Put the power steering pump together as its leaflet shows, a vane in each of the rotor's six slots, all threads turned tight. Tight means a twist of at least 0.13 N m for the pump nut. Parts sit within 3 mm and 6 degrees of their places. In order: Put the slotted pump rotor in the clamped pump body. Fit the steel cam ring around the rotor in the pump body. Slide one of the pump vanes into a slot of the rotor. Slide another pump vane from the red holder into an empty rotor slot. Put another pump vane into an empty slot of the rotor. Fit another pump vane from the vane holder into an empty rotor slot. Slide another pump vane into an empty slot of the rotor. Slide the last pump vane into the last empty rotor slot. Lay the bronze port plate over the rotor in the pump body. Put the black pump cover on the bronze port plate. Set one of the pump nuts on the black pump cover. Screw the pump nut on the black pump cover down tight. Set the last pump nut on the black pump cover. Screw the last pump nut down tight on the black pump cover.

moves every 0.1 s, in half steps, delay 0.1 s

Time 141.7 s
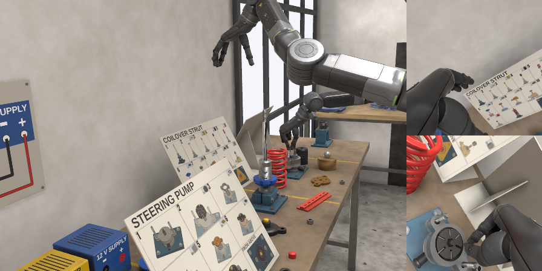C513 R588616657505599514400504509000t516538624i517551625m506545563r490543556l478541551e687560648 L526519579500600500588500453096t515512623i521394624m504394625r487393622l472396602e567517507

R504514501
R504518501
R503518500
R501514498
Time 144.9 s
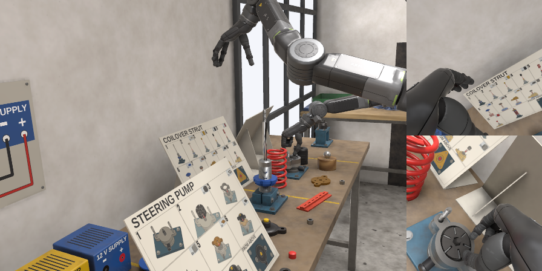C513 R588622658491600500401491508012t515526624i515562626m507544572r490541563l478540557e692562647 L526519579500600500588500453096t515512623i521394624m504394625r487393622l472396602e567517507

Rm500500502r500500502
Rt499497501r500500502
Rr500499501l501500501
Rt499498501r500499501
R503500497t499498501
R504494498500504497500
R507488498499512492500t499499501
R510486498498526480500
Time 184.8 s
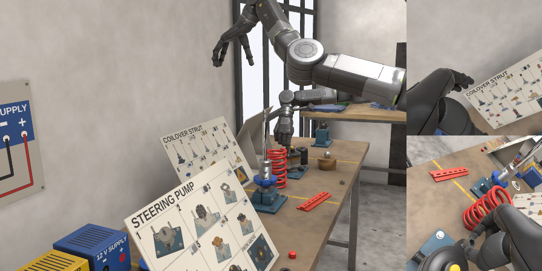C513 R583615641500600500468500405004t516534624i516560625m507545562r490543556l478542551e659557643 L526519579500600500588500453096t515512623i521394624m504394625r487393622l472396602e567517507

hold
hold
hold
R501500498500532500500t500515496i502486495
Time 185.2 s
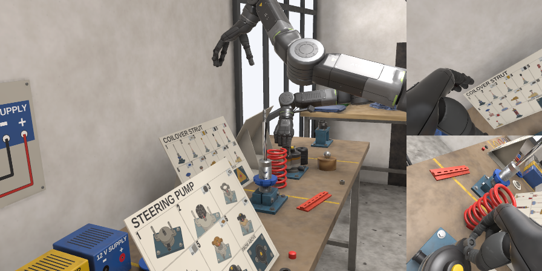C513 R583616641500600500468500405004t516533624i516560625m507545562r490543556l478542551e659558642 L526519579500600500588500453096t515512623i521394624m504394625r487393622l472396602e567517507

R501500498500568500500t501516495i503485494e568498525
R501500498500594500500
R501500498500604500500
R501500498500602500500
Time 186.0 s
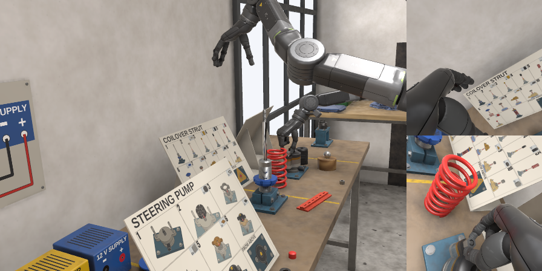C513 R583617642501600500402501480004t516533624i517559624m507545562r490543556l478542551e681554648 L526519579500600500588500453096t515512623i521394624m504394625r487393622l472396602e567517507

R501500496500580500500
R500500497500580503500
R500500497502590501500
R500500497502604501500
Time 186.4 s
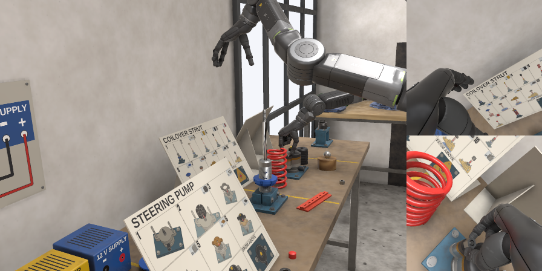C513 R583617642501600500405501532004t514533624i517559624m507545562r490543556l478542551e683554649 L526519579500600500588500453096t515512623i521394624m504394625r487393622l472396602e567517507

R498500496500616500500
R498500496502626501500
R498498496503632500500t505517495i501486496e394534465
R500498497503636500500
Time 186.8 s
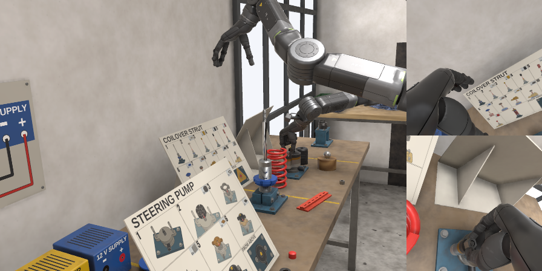C513 R583617641500600499454501589004t513533624i517559624m507545562r490543556l478542551e672560646 L526519579500600500588500453096t515512623i521394624m504394625r487393622l472396602e567517507

R500498497501630498500
R500500497501616498500t507517494i502487495e406516451
R498500496501586498500t504510497i501492497e430494466
R500500497501548498500t500501500i500499500
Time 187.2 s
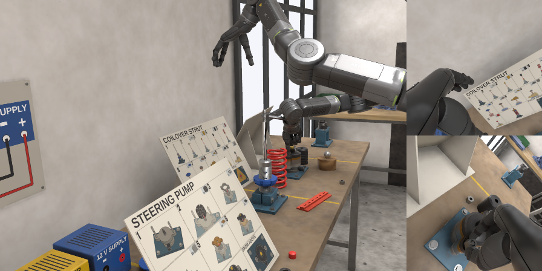C513 R583617641500600499533501594004t513533624i516560625m507545562r490543556l478542551e653565637 L526519579500600500588500453096t515512623i521394624m504394625r487393622l472396602e567517507

R498498499t500498500i500499500e481484495
R498496499t500497500i500501500e492482501
R500494497502486501500t501497500e501468511
R500492497502456501500t500497500i500502499e524464525
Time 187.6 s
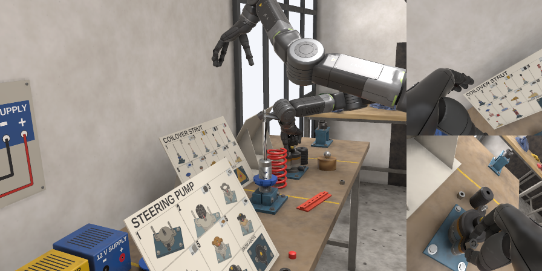C513 R583617641500600499545500590008t513531624i515562626m507545562r490543556l478542551e648562635 L526519579500600500588500453096t515512623i521394624m504394625r487393622l472396602e567517507

R501494498500422500500t500497500i500503499e550466536
R503496497498392499500
R503498497500376500500i500502500m500500502r500499501l500499501
R503498497500368500500t502499500m500499506r500499502l501497503
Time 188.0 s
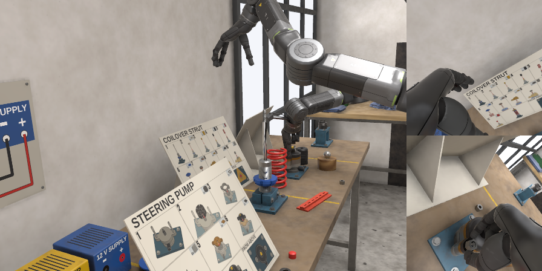C513 R583616641501600500491501600012t513528624i515565625m507545562r490543556l478542551e656556641 L526519579500600500588500453096t515512623i521394624m504394625r487393622l472396602e567517507

R503498497499368502500i500501501m500498507r500498506l501497504
R501496498499374502500m500500505r500499504l501499505
R501496498500382503500m500501504r500499506l500500504e573476516
R501496498500400503500m500501503r500499505l500500502
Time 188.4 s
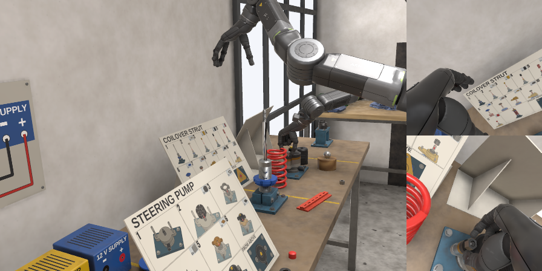C513 R583617641502600500414501551013t514527624i515566626m507544570r490541561l478539556e679551649 L526519579500600500588500453096t515512623i521394624m504394625r487393622l472396602e567517507

R500496500499416502500l500500502
R500496500499424502500m499500502
R498496499499426502500r500500501l501500502
R500496500499426502500m500500502r500500501
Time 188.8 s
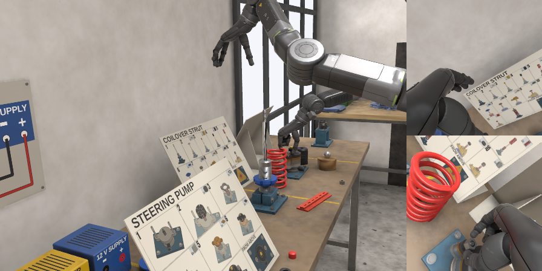C513 R583616641501600500400501505013t515527624i516566626m506544572r490540565l478539558e682549649 L526519579500600500588500453096t515512623i521394624m504394625r487393622l472396602e567517507

R500496500499426502500
R500496497499424502500m500499501l500500501e475530492
R499496494500414500500e460554485
R501498496500402500500e437566476
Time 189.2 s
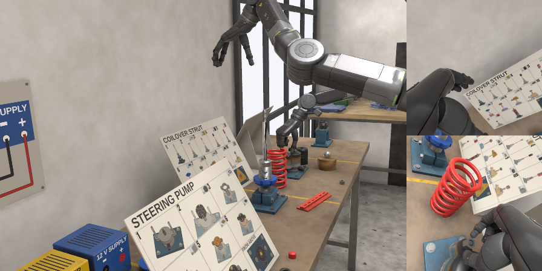C513 R583616641500600500410501457013t515527624i516566626m506544574r490540566l479539559e680551649 L526519579500600500588500453096t515512623i521394624m504394625r487393622l472396602e567517507

R503498497499398502500
R503498497499404502500
R501496496500424500500
R501496496501458498500
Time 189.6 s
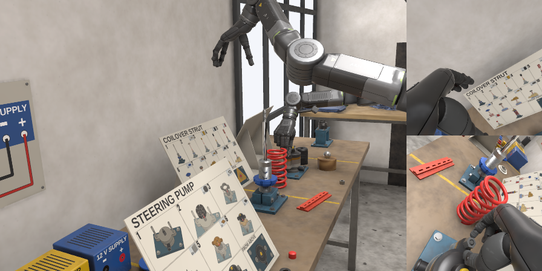C513 R583616641499600499453499412012t515527624i516566626m506543574r490540566l479539560e667560644 L526519579500600500588500453096t515512623i521394624m504394625r487393622l472396602e567517507

R501496498503484500500
hold
hold
R501498498500490500500t501501501i500498500
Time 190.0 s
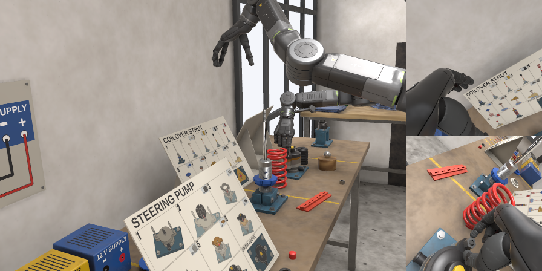C513 R583616641499600500465500406012t515527624i516566626m506543574r490540566l479539560e661560642 L526519579500600500588500453096t515512623i521394624m504394625r487393622l472396602e567517507

R501496498500482500500t501504500i500495500
Ri500495500
R503496497t500505500i500494500
R504498498501502498500t500504500i500499500
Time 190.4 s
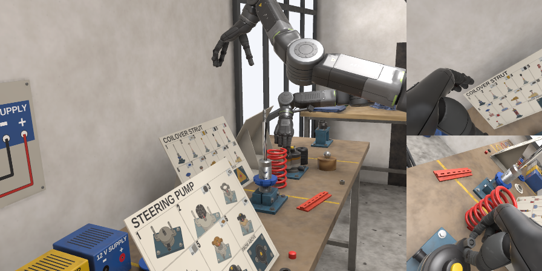C513 R583616641499600500472500404007t515530624i516562626m506543574r490540566l479539560e658560641 L525519579500600500588500453096t515512623i521394624m504394625r487393622l472396602e567517507

R503498500501510498500t500504500
R501498498500536500500t500502499i501494498 L503498497
R501498498500568500500t501507498i502486496m500500498r500500498l500500498
R503498500500594500500t501514495i503481493m500500497r500500497l501500497e594496528
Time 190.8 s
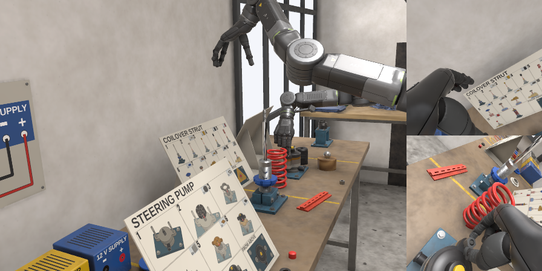C513 R583616641500600500459500409005t515533624i516561626m506543574r490540566l479539560e661560642 L526519579500600500588500453096t515512623i521394624m504394625r487393622l472396602e567517507

R503498500502606501500t502516495i503481493m500500497
R503498500502604501500t502515495m500500497r500500497l501501497
R501496498500596503500m500500497r500500497
R501496498499586502500m500500497l500500498
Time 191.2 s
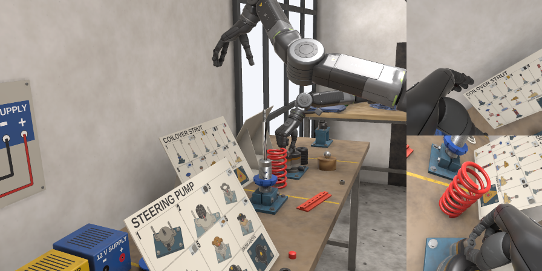C513 R583616641501600501411501454003t515534624i516560626m506544570r490540562l479540556e678559647 L526519579500600500588500453096t515512623i521394624m504394625r487393622l472396602e567517507

R503498497500582500500m500500497r500500497l500500498
R503498497500582500500
R503498497502582501500m500500497r500501497l500501498
R501498498502584501500
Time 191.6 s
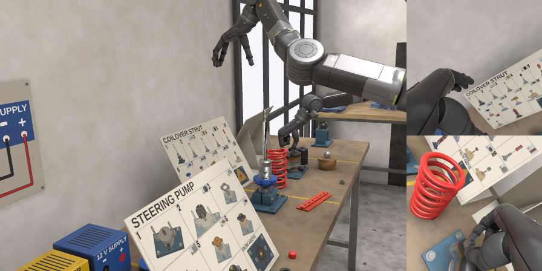C513 R583616641501600500400501507003t515534624i516560626m506544567r490540559l479540554e684556648 L526519579500600500588500453096t515512623i521394624m504394625r487393622l472396602e567517507

R500498497501592498500m500500497r500501498l500501498
R500496497501604498500
R500496497500616500500
R500498497502626501500t503515495m500501499r499501499l500501499
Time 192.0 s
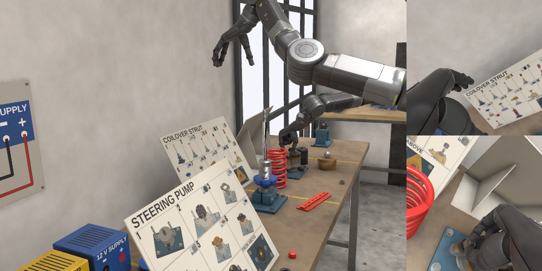C513 R584616641501600499424501565003t515533624i516559625m506544564r491541557l478541552e680560647 L526519579500600500588500453096t515512623i521394624m504394625r487393622l472396602e567517507

R500498497503632500500e391534462
R500496497501636498500
R500496497501626498500i502484494r500501499
R498498496500612497500i502485495e407506452
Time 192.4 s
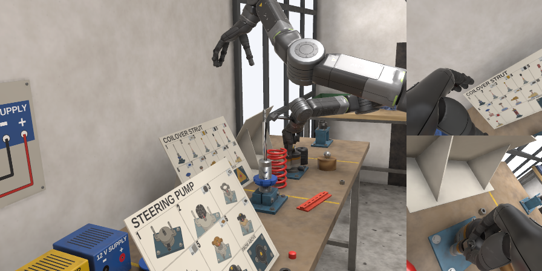C513 R584616642499600500510501599005t514532624i516558625m506545563r490542556l478542551e657569638 L526519579500600500588500453096t515512623i521394624m504394625r487393622l472396602e567517507

R500496497500580497500t502508498i501493498e430482471
R500496497501542498500t501500500i501500500r500499500
Rt501499500i501500500e484486497
Rt501498500i500501500
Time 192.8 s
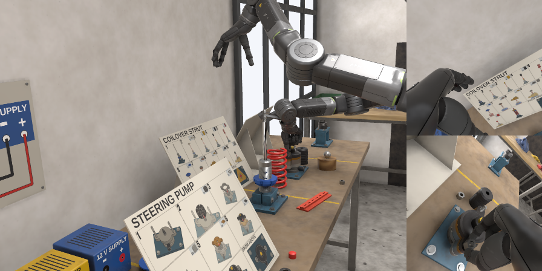C513 R584616641500600500545500589007t514531624i516560626m506545563r490542556l478542551e649566634 L526519579500600500588500453096t515512623i521394624m504394625r487393622l472396602e567517507

R500496497498480499500t501498500i500502500e511476515
R500498497498448499500t501497500i500503499
R501496498500412500500t500497500i499504499e561470542
R503498497500386500500t500499500i499504500m500500502r500500502l500499501
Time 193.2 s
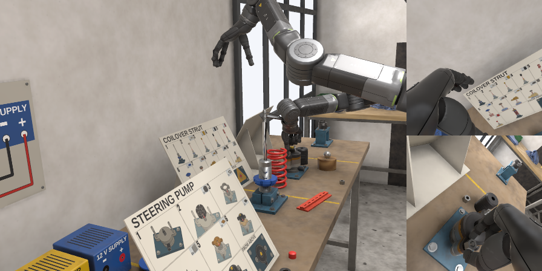C513 R583616641500600500525500597010t515528624i516562625m506545563r490541556l478542551e651563637 L525519579500600500588500453096t515512623i521394624m504394625r487393622l472396602e567517507

R503498497500372500500r500499503l500499503
R503498497500366500500m500499507r500499507l501497504
R501496498499368502500m500499504l501498505
R501496498499376502500m500498505l500499502
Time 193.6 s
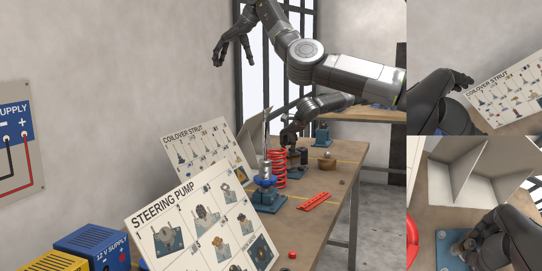C513 R583617641501600500445500584012t515527624i516566626m506544567r490540561l478540554e669559645 L526519579500600500588500453096t515512623i521394624m504394625r487393622l472396602e567517507

R500496497499386502500m500499504r500500502l500500502
R500496497499400502500r500500502l500500502
R501496498499414502500r500500502e522480505
R500496500499420502500m500501502r500500502
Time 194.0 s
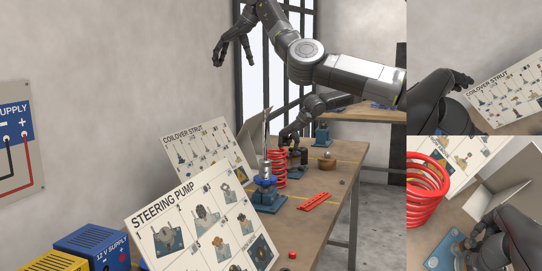C513 R584617641501600500403501526012t515527624i516566626m506542572r490540564l478539557e682554649 L526519579500600500588500453096t515512623i521394624m504394625r487393622l472396602e567517507

R500496500499422502500l501500502
R500494500499424502500
R498494499499424502500m500501501
R498496499499418502500
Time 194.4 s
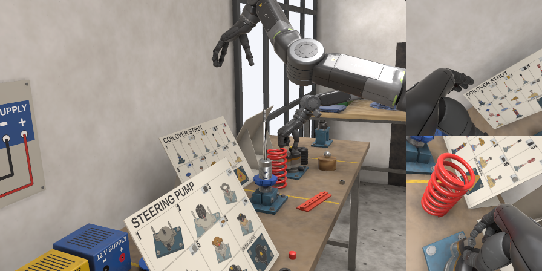C513 R584616642501600501403501475012t515527624i516566626m507543573r490540566l479539559e683553649 L526519579500600500588500453096t515512623i521394624m504394625r487393622l472396602e567517507

R498496496499406502500e443550481
R501498496499398502500
R502500494499400502500
R500498497500412500500
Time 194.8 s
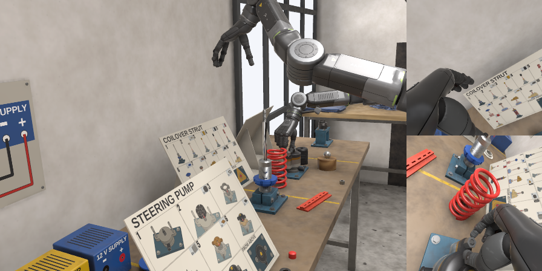C513 R583617641500600500435500424012t515527624i516566626m507544574r490540566l479539559e673560646 L526519579500600500588500453096t515512623i521394624m504394625r487393622l472396602e567517507

R500496497500440500500
hold
hold
R503496497503500500500
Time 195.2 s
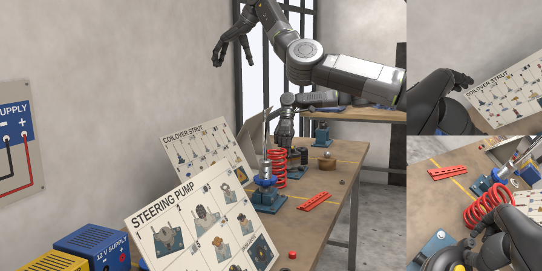C513 R583616641500600499465499406012t515527624i516566626m507544574r490540566l479539559e661561642 L525519579500600500588500453096t515512623i521394624m504394625r487393622l472396602e567517507

hold
hold
hold
hold
R501498498500488500500t500502500i499497500
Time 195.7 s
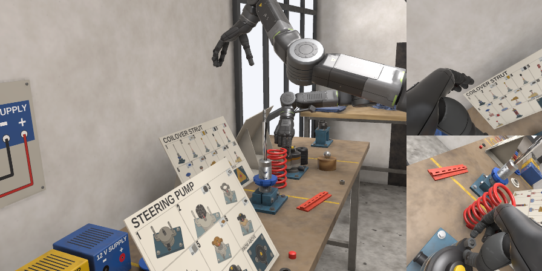C513 R583616641500600500465500406012t515527624i516566626m507544574r490540566l479539559e661561642 L526519579500600500588500453096t515512623i521394624m504394625r487393622l472396602e567517507

R500498497500480500500t500505500i500495500
Ri500494500
Rt500504500i501495500
R501496498500502500500i500498500
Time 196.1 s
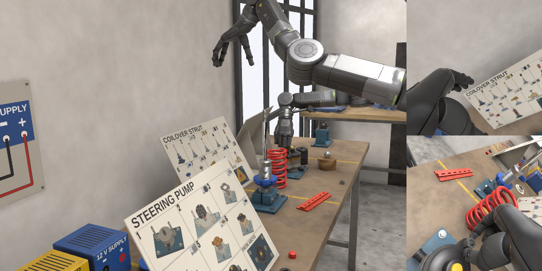C513 R583616641500600500473500404006t515531624i515562626m507544574r490540566l479539559e658560641 L526519579500600500588500453096t515512623i521394624m504394625r487393622l472396602e567517507

R503496500500510500500t501506498i501493497m500500499r500500499l500500499
R501498498500538500500t501512496i502487495m500500497r500500497l500500497
R501498498501570498500t502516494i503482493
R503496500502594501500i503483494m500500497r500500497
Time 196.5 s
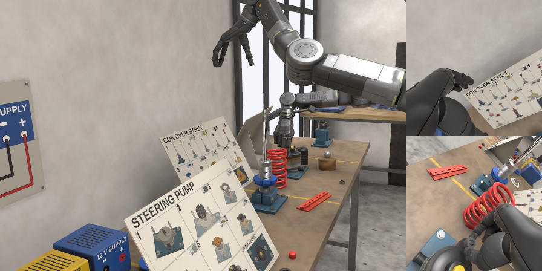C513 R583617641500600500459500409004t515533624i516560625m507544572r490540564l479539558e661561642 L525519579500600500588500453096t515512623i521394624m504394625r487393622l472396602e567517507

R503496500502606501500t502515495m500500497r500500497l501501498
R503496497500604503500m500500497l501501498e584482520
R501496496499598502500m500500497r500500497l501501498
R501496496499590502500m500500497r500500497l500500498
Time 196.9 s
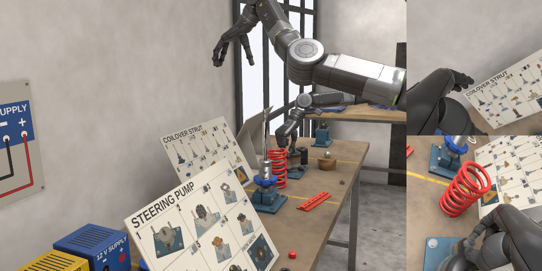C513 R583617641500600501411501454003t515534624i516560625m507544569r490540561l479540555e678560647 L526519579500600500588500453096t515512623i521394624m504394625r487393622l472396602e567517507

R501496496500584500500
R501496496500584500500m500500497r500501497l500500498
R501496496502584501500
R500496497502588501500m500500497l500501498
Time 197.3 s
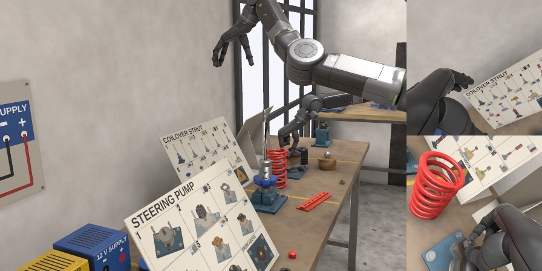C513 R583617641501600500401501515003t514534624i516560625m507544565r490541557l479540552e684558648 L526519579500600500588500453096t515512623i521394624m504394625r487393622l472396602e567517507

R498496496502600501500
R498496496500612500500m500501498r499501499
R498496496501622498500
R498496496501630498500
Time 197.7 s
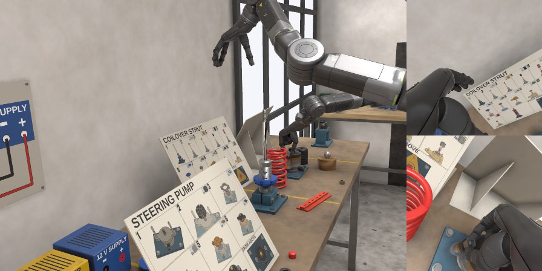C513 R584617641500600499427501569004t514533624i516560625m507545563r490541556l478541551e680562647 L526519579500600500588500453096t515512623i521394624m504394625r487393622l472396602e567517507

R497496497503634500500t504515495r500502499l500501500
R498496499503636500500
R498496496501624498500e395524445
R499496494501606498500t505513496i502489496e408484463
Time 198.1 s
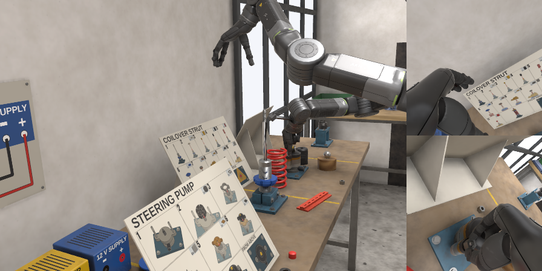C513 R584617642499600499506501600005t513532624i516558625m507545563r490543556l478542551e661570639 L526519579500600500588500453096t515512623i521394624m504394625r487393622l472396602e567517507

R498496496501570498500t502505499i501496499e437466482
R497496497501534498500t500499500i500500499r500499500
Rt500498500i499501500e486484499
R500496497501498498500t501498500i500501500
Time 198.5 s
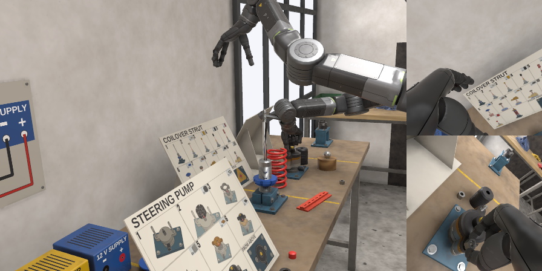C513 R583617641500600499545501589007t512531624i516561625m507545563r490543556l478542551e649567634 L526519579500600500588500453096t515512623i521394624m504394625r487393622l472396602e567517507

R501496498501470498500t501497500i500501500e516476518
R503496497500438500500t500497500i500502500
R503496497500404500500t500498500
R503498497500382500500i500503500m500500502r500499502l500499502
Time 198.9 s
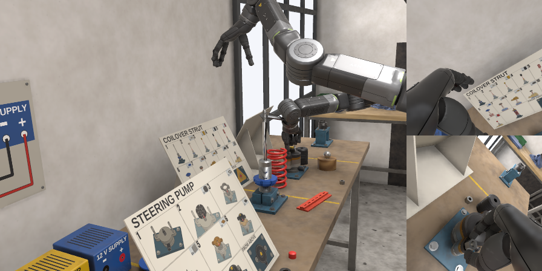C513 R583617641500600500521500598011t513528624i516563625m507545563r490542556l478542551e652563637 L525519579500600500588500453096t515512623i521394624m504394625r487393622l472396602e567517507

R503498497500370500500t501500500i499502500m500497504r500498506l500499503
R503498497499366502500t502499500i500502500m500499505r500500505l501498505
R503496497499372502500m499499508r500499503l500499503
R501496498499376502500i500501500r500500502l501498503e582468520
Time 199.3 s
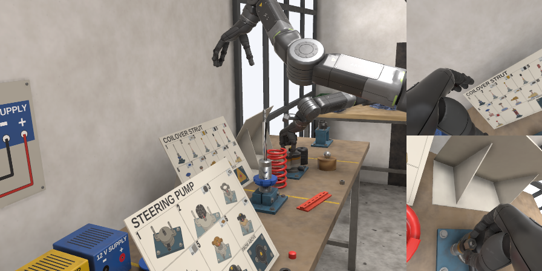C513 R583617641501600500440501580012t514528624i515565625m507543567r490541561l478540555e670559646 L526519579500600500588500453096t515512623i521394624m504394625r487393622l472396602e567517507

R500494497500390503500m500500505r500500502l501498503
R498496499500404503500m500500502r500500502l501499503
R498496499499416502500t500500501m500500502r500500502
R500496500499422502500r500500502
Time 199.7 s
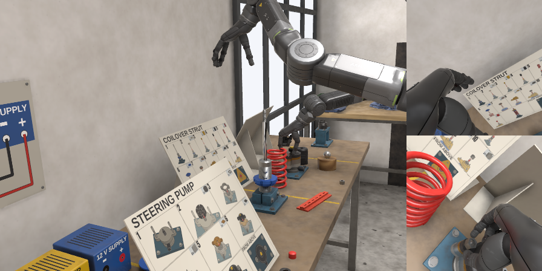C513 R583617641501600501402501522013t515527624i515566625m506543573r490541563l479539558e683554649 L526519579500600500588500453096t515512623i521394624m504394625r487393622l472396602e567517507

R500496500499424502500r500500502l500500501
R500496500499422502500
R498496499499422502500r500499501
R500496497500414500500e458532489
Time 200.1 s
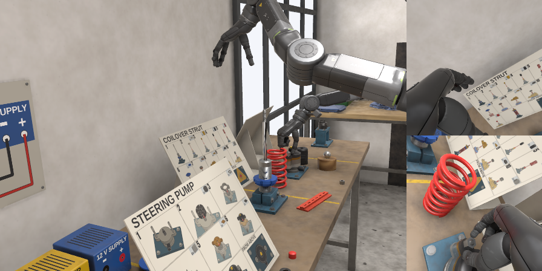C513 R583617641501600500404501471013t515527625i515566625m506543574r490541565l479539559e682553649 L526519579500600500588500453096t515512623i521394624m504394625r487393622l472396602e567517507

R500496497500404500500e437550479
R501498496499398502500
R501500496499402502500
R501498496500418500500
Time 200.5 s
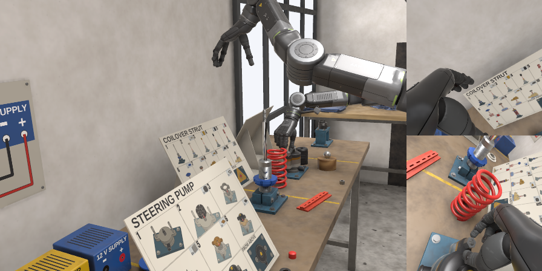C513 R583617641500600500439500421012t515527625i515566625m506543574r490540566l479539560e671560646 L526519579500600500588500453096t515512623i521394624m504394625r487393622l472396602e567517507

R500496497501452498500
R501498498501480498500
hold
hold
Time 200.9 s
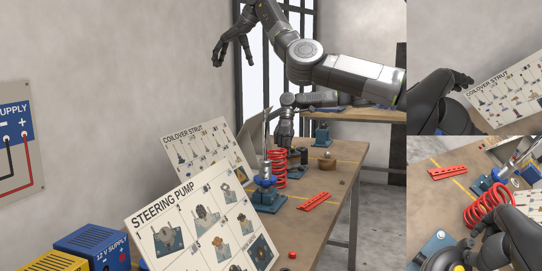C513 R583617641500600500465500406012t515527625i515566625m506543574r490540566l479539560e661561642 L525519579500600500588500453096t515512623i521394624m504394625r487393622l472396602e567517507

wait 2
Rt500500499
R501498498
hold
R501498498
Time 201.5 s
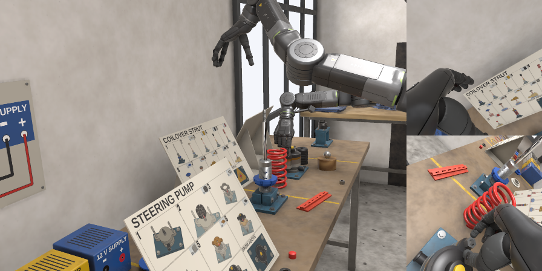C513 R583617641500600500465500406012t515528624i515566625m506543574r490540566l479539560e660561642 L526519579500600500588500453096t515512623i521394624m504394625r487393622l472396602e567517507

Rt500500501
hold
Rt500499501
R501498496502488501500t500505500i500495500
R501498496500472500500t500506500
R501496496500474500500i500495500
